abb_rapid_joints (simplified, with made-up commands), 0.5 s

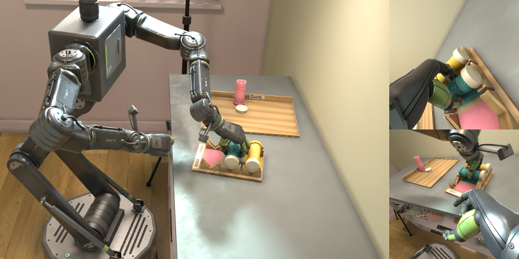R joints 93 78 -135 132 44 -3 75, 302 -140 95, -23 68 -70, 95 32 0, 43, tips 15 7 125, 15 86 125, 6 44 74, -10 40 66, -22 39 60. L joints 83 -8 -111 66 45 -77 86, 563 -64 56, 9 26 -96, -100 -2 -10, 40, tips 15 -18 124, 24 -73 126, 6 -72 125, -10 -42 56, -22 -41 51. Torso joints 411. Base. Camera 646 -1458 1081, -14 82 -56, 98 20 5
T_ROB_R: MoveAbsJ [92.9,77.5,-135.4,132.2,44.0,-3.3,74.7], v10, fine, tool0;
T_ROB_R: g_MoveTo 42.9;
T_ROB_R: Set_thumb [14.6,7.0,124.5];
T_ROB_R: Set_index [15.3,86.2,125.2];
T_ROB_R: Set_middle [6.2,43.7,74.5];
T_ROB_R: Set_ring [-10.1,40.1,66.0];
T_ROB_R: Set_little [-21.7,38.7,59.9];
T_ROB_L: MoveAbsJ [82.7,-7.7,-110.7,66.1,45.1,-77.4,85.6], v10, fine, tool0;
T_ROB_L: g_MoveTo 39.7;
T_ROB_L: Set_thumb [14.9,-17.8,124.4];
T_ROB_L: Set_index [23.7,-72.9,125.6];
T_ROB_L: Set_middle [5.7,-72.3,125.4];
T_ROB_L: Set_ring [-9.8,-41.5,56.2];
T_ROB_L: Set_little [-21.8,-41.4,51.2];
Set_torso [410.7];
Set_base [0.0,0.0,0.0];

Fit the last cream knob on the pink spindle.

T_ROB_R: Set_thumb [14.6,6.3,124.6];
T_ROB_R: Set_middle [6.2,43.7,74.7];
T_ROB_R: Set_ring [-10.1,39.8,66.5];
T_ROB_R: Set_little [-21.5,38.7,60.0];
T_ROB_L: g_MoveTo 54.6;
T_ROB_L: Set_thumb [14.8,-11.8,124.4];
T_ROB_L: Set_index [23.6,-81.2,125.5];
T_ROB_L: Set_middle [6.7,-81.3,125.5];
T_ROB_L: Set_ring [-9.8,-40.1,63.6];
T_ROB_L: Set_little [-21.7,-39.2,55.8];
Set_base [0.0,0.1,0.0];
